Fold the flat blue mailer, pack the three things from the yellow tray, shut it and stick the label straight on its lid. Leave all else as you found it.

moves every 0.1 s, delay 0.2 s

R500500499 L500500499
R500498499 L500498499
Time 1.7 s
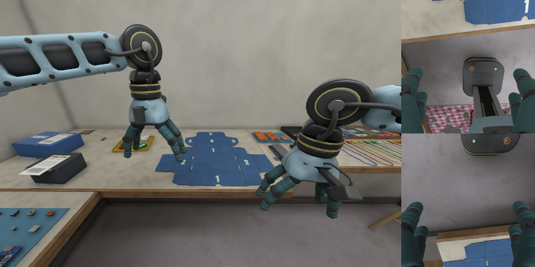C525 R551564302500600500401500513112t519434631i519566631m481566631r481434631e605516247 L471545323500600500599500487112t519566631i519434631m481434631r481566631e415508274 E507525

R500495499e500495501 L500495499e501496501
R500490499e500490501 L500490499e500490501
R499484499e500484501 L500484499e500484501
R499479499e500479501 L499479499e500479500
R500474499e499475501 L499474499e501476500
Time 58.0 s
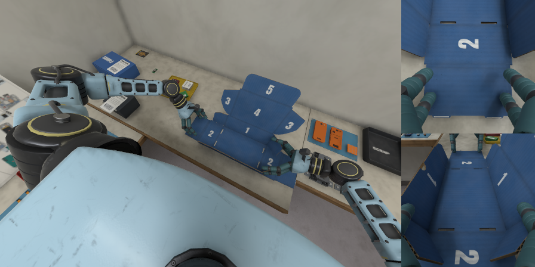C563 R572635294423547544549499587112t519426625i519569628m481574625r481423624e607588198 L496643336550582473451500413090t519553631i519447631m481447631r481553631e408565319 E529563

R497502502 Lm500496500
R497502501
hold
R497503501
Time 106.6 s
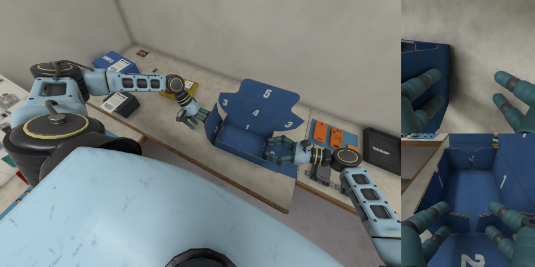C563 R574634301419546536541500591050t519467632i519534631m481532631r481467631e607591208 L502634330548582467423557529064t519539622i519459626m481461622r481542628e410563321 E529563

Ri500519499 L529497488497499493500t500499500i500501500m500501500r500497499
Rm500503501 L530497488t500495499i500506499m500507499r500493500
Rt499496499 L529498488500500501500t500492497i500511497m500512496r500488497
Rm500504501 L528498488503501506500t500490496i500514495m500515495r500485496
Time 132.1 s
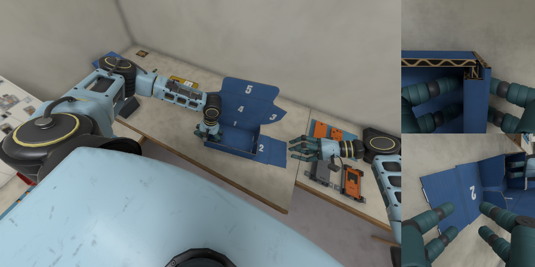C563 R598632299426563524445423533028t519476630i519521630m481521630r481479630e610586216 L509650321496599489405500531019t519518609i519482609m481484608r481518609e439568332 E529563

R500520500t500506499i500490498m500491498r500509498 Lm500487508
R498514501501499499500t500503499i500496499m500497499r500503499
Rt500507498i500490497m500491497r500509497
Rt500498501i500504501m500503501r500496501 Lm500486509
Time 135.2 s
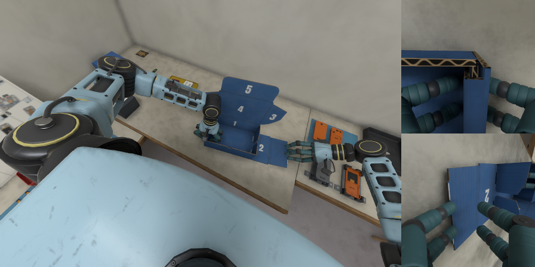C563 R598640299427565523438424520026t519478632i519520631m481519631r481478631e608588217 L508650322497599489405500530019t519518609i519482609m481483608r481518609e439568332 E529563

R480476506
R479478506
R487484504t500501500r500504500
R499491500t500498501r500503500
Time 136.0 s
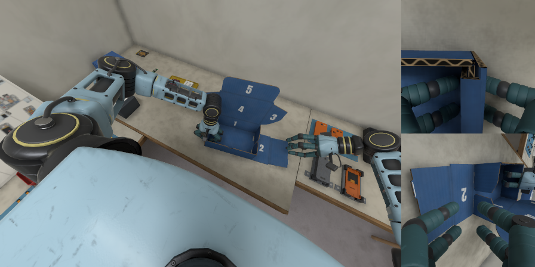C563 R594627300427565523438424520023t519481631i519520631m481519631r481483631e610586215 L509650321497599489405500530019t519518609i519482609m481482609r481518609e439568332 E529563

R511528497 Lm500482510
R508523498r500499500
R504514499
hold
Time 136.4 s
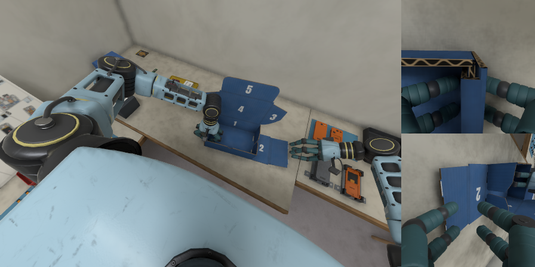C563 R599634298427564523439423519024t519480631i519520631m481519631r481481631e609587217 L509650322497599489405500530019t519518609i519482609m481482609r481518609e439568332 E529563

R500502499
hold
R500500500 Lm500483510
hold
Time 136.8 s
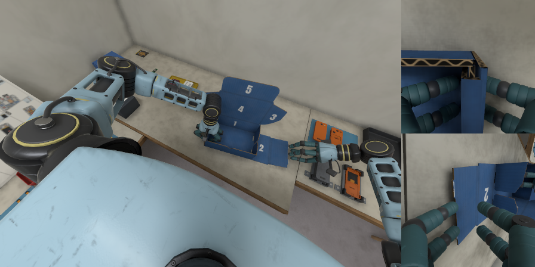C563 R601639298427564523439423519024t519480631i519520631m481519631r481480631e608588218 L509650322497599489405500530019t519518609i519482609m481482609r481518609e439568332 E529563

R499501501
R498505500
R498508500
R498509500500501500500
R497507501
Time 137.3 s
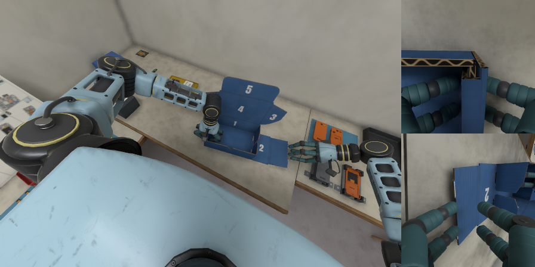C563 R601639298427564523439423519024t519480631i519520631m481519631r481480631e608588218 L509650322497599489405500530019t519518609i519482609m481482609r481518609e439568332 E529563

R495504501
R494502502
R493500502e501498500 Lm500483511
R494500502
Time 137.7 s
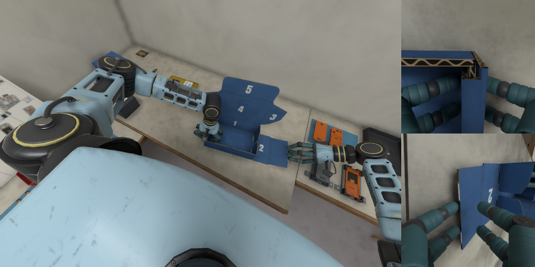C563 R600642298427564524439423520024t519480631i519520631m481519631r481480631e607589218 L509650322497599489405500530019t519518609i519482609m481482609r481518609e439568332 E529563

hold
R497498501 Lm500483510
R497493501
R494487502
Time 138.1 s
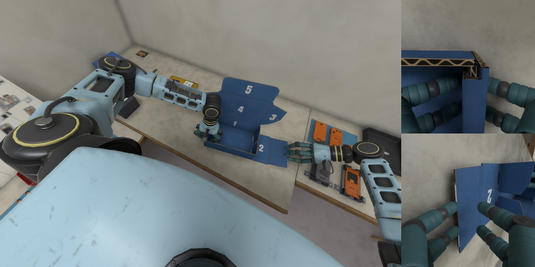C563 R598642298427564524439423520024t519479631i519520631m481519631r481480631e607589218 L509650322497599489405500530019t519518609i519482609m481483609r481518609e439568332 E529563

R491481503
R487476504t500502499
R482473506r500501500
R477472507
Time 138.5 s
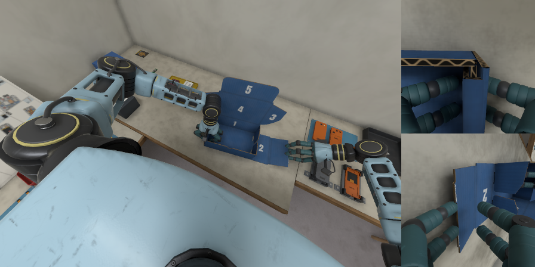C563 R597639299427565524439424520025t519479631i519520631m481519631r481479631e608588217 L509650322497599489405501530019t519518609i519482609m481483609r481518609e439568332 E529563

R474471508t500501500
R472471509
R470470509
R467470510
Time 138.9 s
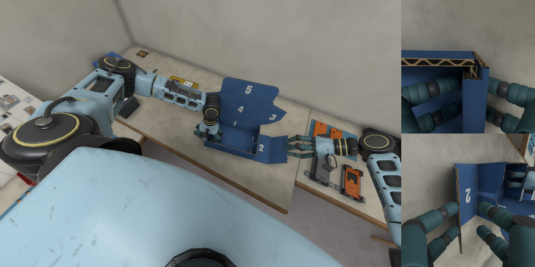C563 R591629301428565524438424520023t519480630i519520631m481519631r481480631e609587215 L509650322497599489405501530019t519518609i519482609m481483609r481518609e439568332 E529563

R464472511
R461476513t500500501 Lm500482510
R459481513
R457487513
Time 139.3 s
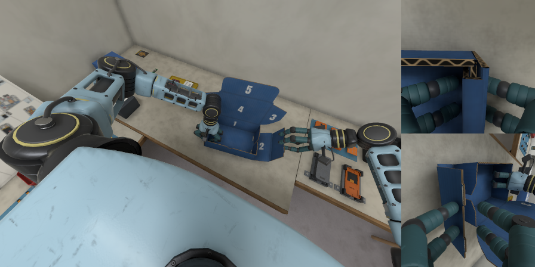C563 R582620304428565524438424520023t519481631i519520631m481519631r481480631e609586216 L509650322497599489405501530019t519518609i519482609m481483609r481518609e439568332 E529563

R456492514e494505516
R458498514
R461503513t500499500
R466506511
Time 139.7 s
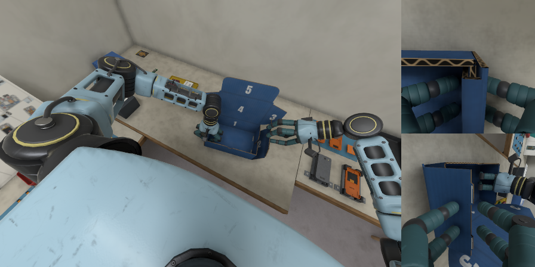C563 R567614309427565524439424520023t519481631i519520631m481519631r481480631e608588220 L509650322497599489405501530019t519518609i519482609m481483609r481518609e439568332 E529563

R472507509
R483504505500500500500
R497497500499500498500
R513488495498500495500
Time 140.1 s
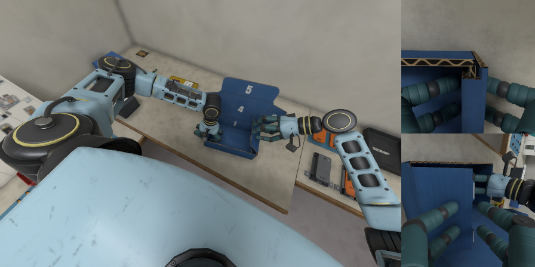C563 R555615313427564524439424520024t519480631i519520631m481519631r481480631e605590225 L509650322497599489405500531019t519518609i519482609m481483609r481518609e439568332 E529563

R526480491498500492500
R537477487496500488500t500497500i500502500m500502500r500498500
R545479483493499483500
R550486479489499479500t500495499i500505500m500505500r500495500
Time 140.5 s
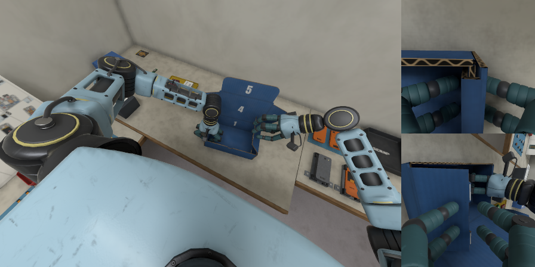C563 R557612312430568523435427521023t519480631i519520631m481519631r481480631e607588225 L509650321497599489405501531019t519518609i519482609m481483609r481518609e439568332 E529563

R552494477486498475500t500497500
R551500476485498474500t500496500i500505500m500505500r500495500
R549502476485498474500
R542503479487499478500t500497500i500503500m500504500r500497500
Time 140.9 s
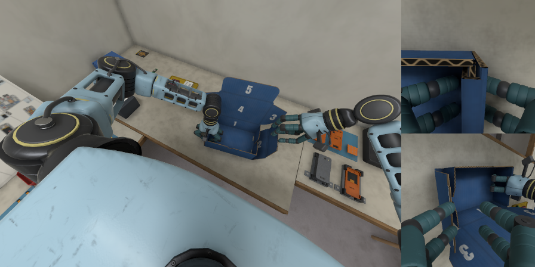C563 R571607306444581516423442526031t519476631i519523631m481523631r481477631e612580224 L509650322497599489405501531019t519518609i519482609m481483609r481518609e439568332 E529563

R533503484489499482500i500502500
R522502489493499488500
hold
hold
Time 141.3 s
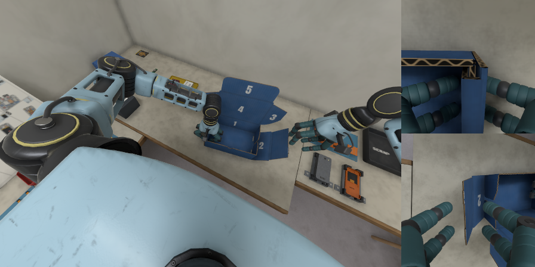C563 R589608297471596500409473532039t519472631i519527631m481528631r481473631e615574224 L509650322497599489405501531019t519518609i519482609m481483609r481518609e439568332 E529563

R501500500499500499500
R500500500
hold
hold
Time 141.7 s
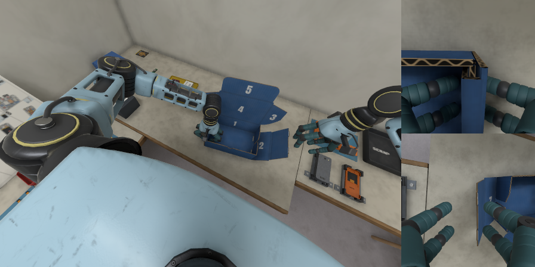C563 R592608296476597496408479532040t519472631i519528631m481528631r481472631e616573224 L509650322497599489405501531019t519518609i519482609m481483609r481518609e439568332 E529563

Rt500495502i500506502m500505502r500494502
Rt500482503i500518503m500518503r500482503
Rt500471501i500530501m500530501r500470501
Rt500471498i500532498m500532498r500468498
Rt500479497i500523497r500477497
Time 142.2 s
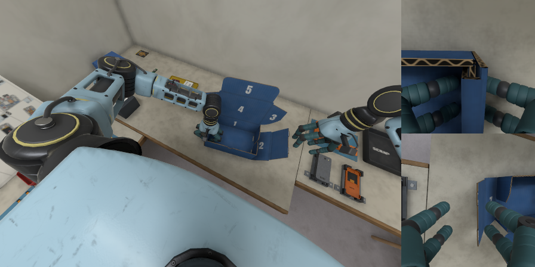C563 R592609296477597496408479532046t519469632i519530632m481531632r481470632e616573225 L509650321497599489405501531019t519518609i519482609m481483609r481518609e439568332 E529563

hold
hold
Lm500483510
R500501500t500501500i500499500m500500499r500501500
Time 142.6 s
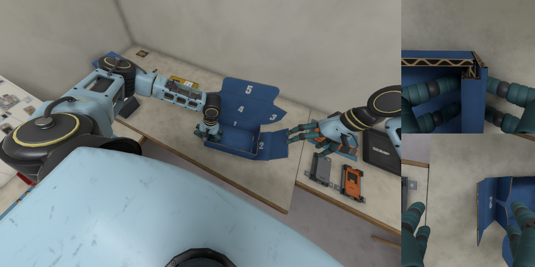C563 R592609296477597496408479532110t519436632i519563632m481563632r481437632e616573225 L509650321497599489405501531019t519518609i519482609m481483609r481518609e439568332 E529563

R504503499500500499500t500504501i500494502m500494502r500506502
R509506497t500505500i500496500m500496500r500504500
R513508495500500498500t500507502i500489503m500489503r500511503
R515510494t500503499i500498499m500498499r500502499
R516511494499500498500t500502501i500497501m500497501r500503501
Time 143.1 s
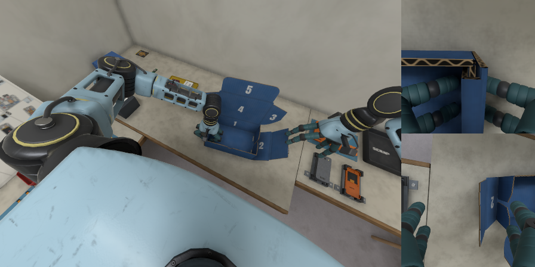C563 R593609295477597496408480532110t519436632i519562632m481563632r481437632e616573224 L509650321497599489405501531019t519518609i519482609m481483609r481518609e439568332 E529563

R515512495499500499500t500510501i500486502m500486502r500514502
R513513496500500501500t500503500i500499499m500499499r500501499
R510515497501500502500t500501499r500498498
R507517497502501504500t500500498i500504497m500504497r500496497
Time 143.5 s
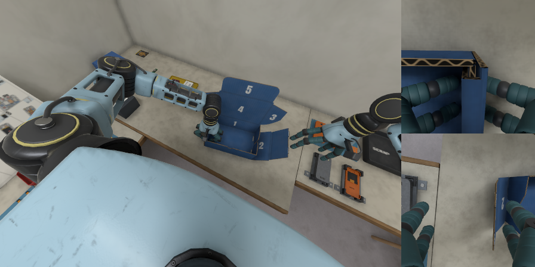C563 R598613293479598495407481532096t519443633i519555633m481555633r481445633e616573221 L509650322497599489405501530019t519518609i519482609m481483609r481518609e439568332 E529563

R504519498502501506500i500500498m500500498r500500498
R500521499502501507500t500503499i500497499m500497499r500503499
R496524501503501508500t500505500i500496500m500495500r500504500
R490527503503501509500i500495500m500495500r500505500
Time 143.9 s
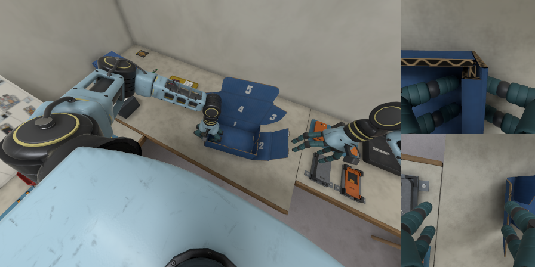C563 R601619292474597497408477533092t519447631i519555631m481555631r481445631e616574218 L509650322497599489405501530019t519518609i519482609m481483609r481518609e439568332 E529563

R485530505504501510500t500506501i500491501m500492501r500508501
R481532506504501511500t500514500i500478500m500478500r500522500
R479531506504502512500t500504500i500495500m500495500r500504500
R476522507504502511500t500501499i500499499m500499499r500501499
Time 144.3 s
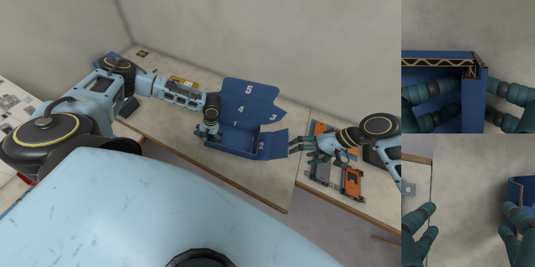C563 R598628293464593500412466533081t519452631i519549631m481549631r481451631e615578217 L509650322497599489405501530019t519518609i519482609m481483609r481518609e439568332 E529563

R474512508504502511500t500503499i500495498m500496499r500504499
R472503508504501511500t500511499i500484497m500484498r500516498e496507502
R472499508503501511500t500515498i500478496m500478496r500523497
R471496509504501511500t500519496i500473492m500472492r500529493
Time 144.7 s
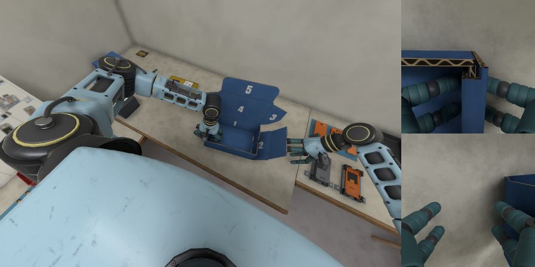C563 R592636295453588505417455532067t519457631i519541631m481541631r481458631e612583217 L509650322497599489405500530019t519518609i519482609m481483609r481518609e439568332 E529563

R471494509504502511500t500514495i500480492m500479492r500521493
R471494509503502510500r500514494
R471495508503501509500t500501497i500498497m500498497r500503497
R470496509502501507500t500482496i500523495m500526495r500473495
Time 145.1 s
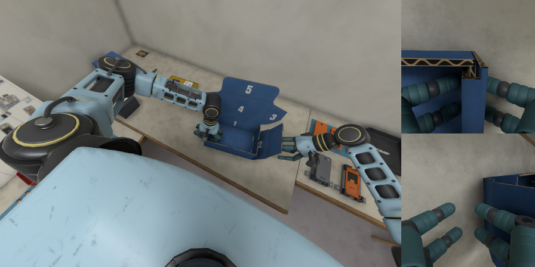C563 R581635299441580510425441531018t519479627i519512624m481513625r481488626e610585217 L509650321497599489405501530019t519518609i519482609m481483609r481518609e439568332 E529563

R470497509t500488491i500524491m500523493r500478492
R471498509500500499500t500491492i500528489m500519494r500481493
R472498509498499494500t500499494i500510495
R473497509496498489500t500500499i500497499m500500498r500499499
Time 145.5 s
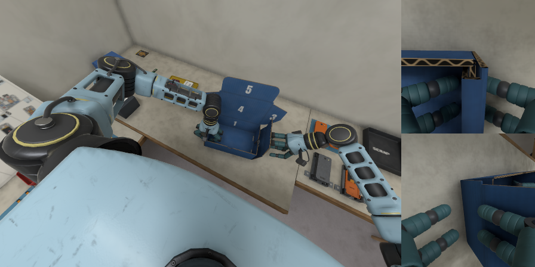C563 R570633302435575513431434531039t519469621i519524619m481524620r481475621e608588219 L509650322497599489405500530019t519518609i519482609m481483609r481518609e439568332 E529563

R474497508495498485500t500498500i500504503m500507502r500498500
R474498508493497480500m500513505r500498500
R476498508492496475500i500508505m500519508
R482501507490496470500i500503502m500519507
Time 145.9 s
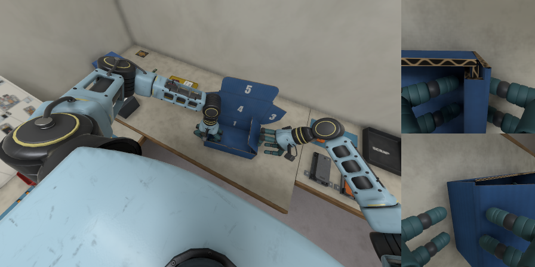C563 R562632305442581509425443532043t519468616i519527613m481519610r481469617e606588225 L508650322497599489405500530019t519518609i519482609m481483609r481518609e438568332 E529563

R489503506490496468500i500501500m500513503 Lm500482510
R493506504491497472500m500509502
R495508503493497478500m500507500
R497507501496498486500
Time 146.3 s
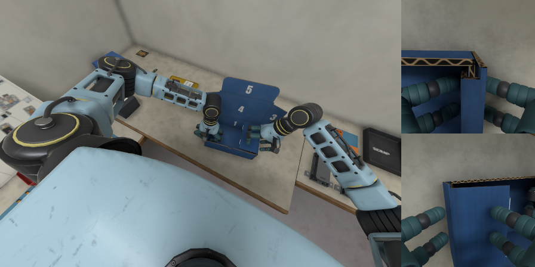C563 R557632306465594500411467533051t519467616i519534617m481535618r481467617e603586238 L509650321497599489405501530019t519518609i519482609m481482609r481518609e440568332 E529563

Rm500504499
Lm500483510
R500501500m500503498
Rm500502498
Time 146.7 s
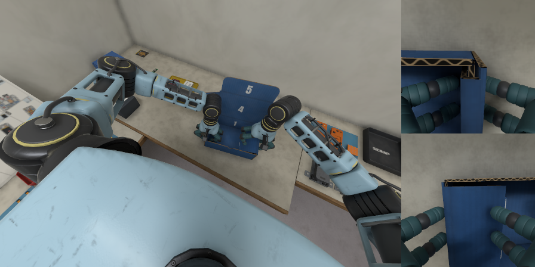C563 R556634307490599492405493531050t519467616i519533616m481537619r481467617e599585245 L509650321497599489405501531019t519518609i519482609m481482609r481518609e440568332 E529563

Rm500502497
Rm500502498
R501503499499500498500t500501499i500499499m500499497r500501499
R502507499498500495500m500499498r500502499
R504512498498499493500t500502499i500496499m500497499r500504499
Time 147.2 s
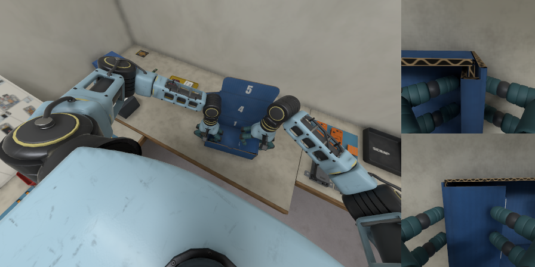C563 R556635307490599492405493531050t519467616i519533616m481534617r481467617e599585245 L509650321497599489405500531019t519518609i519482609m481482609r481518609e439568332 E529563

R505516498t500507498i500489497m500489498r500511497
R505516497t500514494i500480491m500480492r500520491
R504515498t500511495i500485493m500483493r500516493
R503512498t500508495i500489493m500487492r500513492
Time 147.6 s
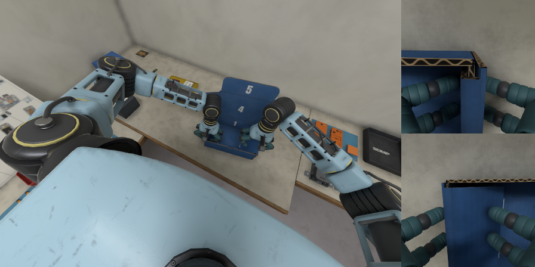C563 R557638307496599490405499531043t519470615i519529615m481531616r481470615e598585246 L509650321497599489405501531019t519518609i519482609m481482609r481518609e440568332 E529563

R501511499t500513491i500487490m500484488r500517488 Lm500483510
R500509499499500500500t500506497i500495496m500493496r500508496
R499508500t500496503i500503503m500505504r500496504
R499508500t500493504i500506504m500508505r500494505
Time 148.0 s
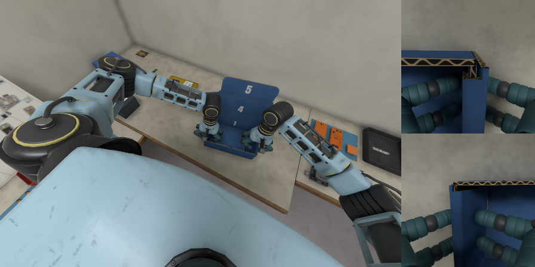C563 R559642306497599490405500531015t519482608i519513607m481515608r481483607e598586245 L509650322497599489405500530019t519518609i519482609m481483609r481518609e439568332 E529563

R500509500t500493503i500507503m500509504r500493504
R502505499t500498501i500502502m500503502r500498502
R503503499t500501500
R503503498t500498499i500498499m500495496r500504497
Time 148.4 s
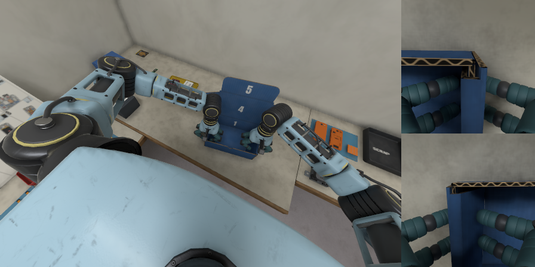C563 R559644306497599489405500531024t519477611i519517609m481521612r481478610e598586245 L509650321497599489405501531019t519518609i519482609m481482609r481518609e440568332 E529563

R503503498t500502497i500492495m500489492r500510493
R502504495t500506496i500488492m500485489r500514490
R503506492t500511494i500484488m500482486r500516488 Lm500484510
R503505491499500500500t500506497i500488492m500486490r500512492
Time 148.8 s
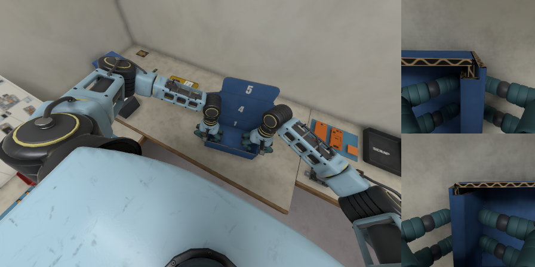C563 R560645305497599489405500531024t519476610i519517608m481519610r481481609e598587244 L509650321497599489405501531019t519518609i519482609m481482609r481518609e440568332 E529563

R504505492t500505497i500485490m500484488r500515489
Ri500488493m500487491r500514491 Lm500486510
Rr500512493
Ri500493496m500494496r500509495 Lm500486510
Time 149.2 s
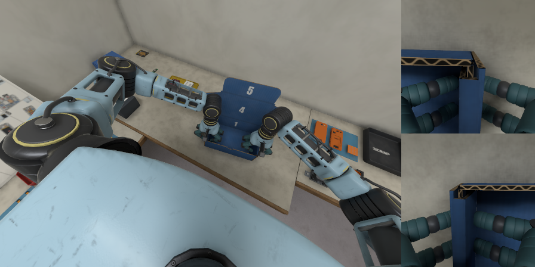C563 R560646303497599488405501531010t519484607i519510604m481511605r481486605e599587243 L509650321497599489405501531019t519518609i519482609m481481609r481518609e440568332 E529563

hold
Lm500487510
hold
hold
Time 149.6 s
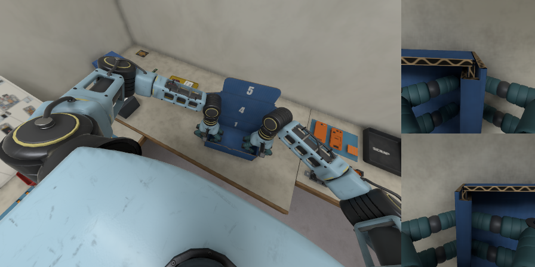C563 R560646303497599488405501532006t519486606i519508603m481508603r481488604e599587243 L509650321497599489405501531019t519518609i519482609m481482609r481518609e440568332 E529563

R501503498501499502500t500501499i500494497m500495497r500508496 Lm500487510
R501506498501499503500t500500501i500500501m500500501r500504500
R501508498501499503500t500498502i500506505m500506505r500498504 Lm500488510
R501510498501499503500t500498503i500508506m500509506r500496506
R500511499t500498502i500508506m500509505r500495506
R499509500i500507504m500506503r500497503
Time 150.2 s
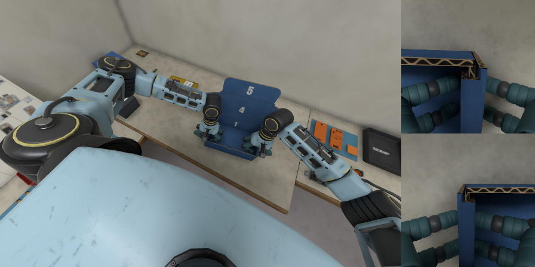C563 R561647303495599489405499532010t519485608i519511605m481511606r481487606e599587242 L509650321498599489405501531019t519518609i519482609m481482609r481518609e440568332 E529563

R499507500i500503502m500502501
R499506500i500500499
Ri500499499
Rm500499500
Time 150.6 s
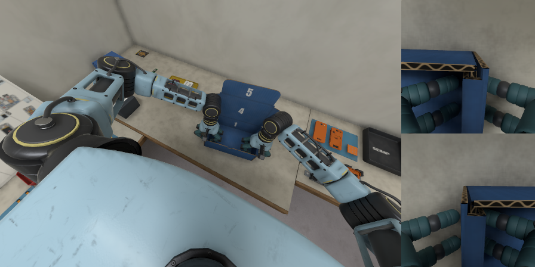C563 R560650303493599490405497531018t519483609i519518610m481517609r481483610e599588241 L509650321498599489405501531019t519518609i519482609m481482610r481518609e439568332 E529563

hold
L498508499
hold
Lm500488509
R500505499498500499500t500505500i500495500m500495500r500506500
R500506499497500496500
R500506499497500495500t500505500i500495500m500495500
R500507499t500505500i500495500m500495500r500501499
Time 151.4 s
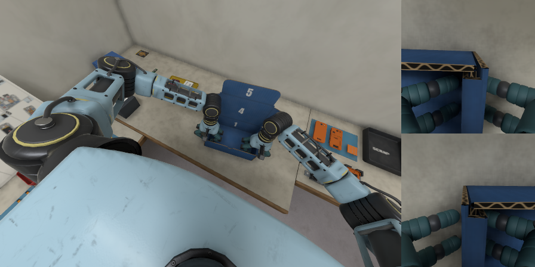C563 R560650303494599491405497531016t519484609i519516609m481516609r481484610e599589241 L509650322498599489405501531019t519518609i519482609m481482610r481518609e439568332 E529563

R499508500t500505500i500495500m500496501
Rt500502498i500496497m500497498r500505497
R499509499t500500499i500499498m500499499r500503499 Lm500489509
R499510499t500499500i500501500m500501500r500500501
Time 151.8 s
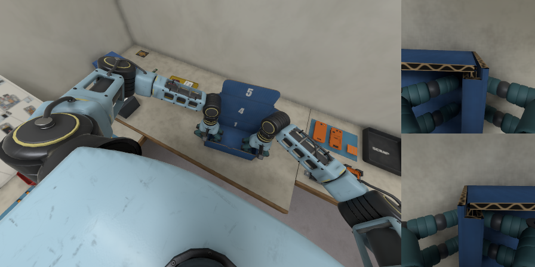C563 R561650303497599490405500531006t519490610i519512610m481511609r481488610e598588242 L509650322498599489405501531019t519518609i519482609m481482610r481518609e439568332 E529563

R499511499t500498500i500502500m500502500r500498500
R499513499t500496500i500504500m500504500r500495500
Rt500493500i500506500m500507501r500493500
Rm500508502r500495500
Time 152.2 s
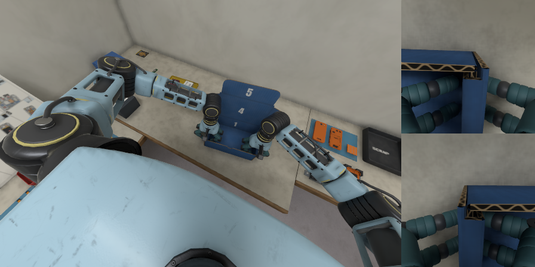C563 R561650304497600490405500531007t519489609i519512609m481511608r481488610e598589242 L509650322498599489405501531019t519518609i519482609m481482610r481518609e439568332 E529563

Rt500497500i500503500m500508502 Lm500489508
Ri500501500
Rm500506503
Rm500506503
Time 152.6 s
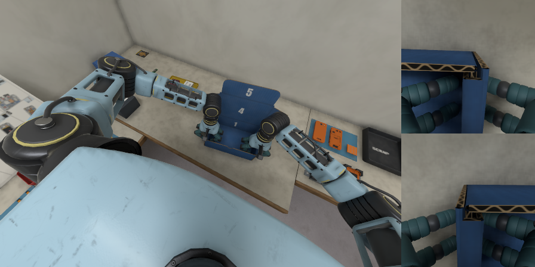C563 R561651304497600491405500531019t519482609i519518610m481516607r481482610e599589243 L509650322498599489405501531019t519518609i519482609m481482610r481518609e440568332 E529563

Rr500501500
Rm500505504 Lm500490508
Rm500505504
R499508498
R499504498496499501500t500498500i500502500m500508505r500497500
R499502498
R499500499m500508505
R499504499498500500500m500508504
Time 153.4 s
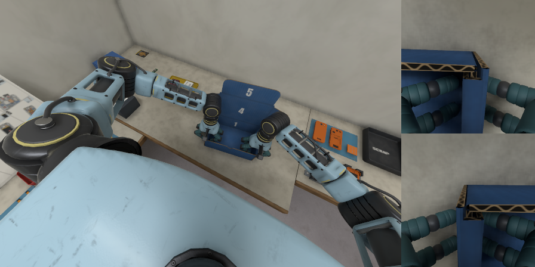C563 R561650304497600491405500531020t519482609i519518610m481519608r481483610e599589242 L509650322498599489405501531019t519518609i519482609m481482609r481518609e439568332 E529563

R499508500m500507504 Lm500490508
R499512500
R499514500
hold
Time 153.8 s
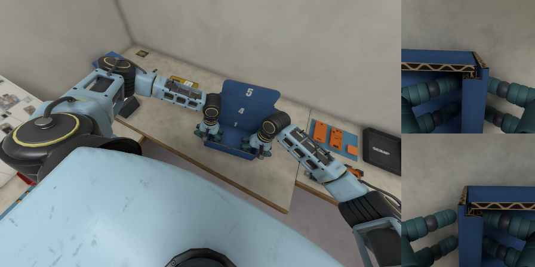C563 R561650303496599490405500531024t519480609i519520610m481521608r481480610e598588242 L509650322498599489405501531019t519518609i519482609m481482609r481518609e439568332 E529563

Lt500502500i500498500m500488507r500502500
R500509498m500507506 L499505499
R500504498 L499502499i500498500m500487507
R500500498 L499498499
